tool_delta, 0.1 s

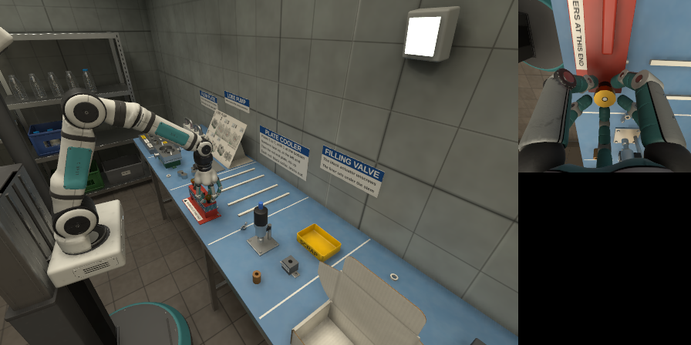R -231 671 917, 0 100 0, 96 -1 -28, 41, tips 0 -28 146, 27 -9 146, 17 23 146, -17 23 146, -26 -9 146. Base. Camera 786, 0 51 86, 100 0 0

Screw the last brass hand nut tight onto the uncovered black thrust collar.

R500500500501500447495t500503499i495501498m497496498r503496498l505501498
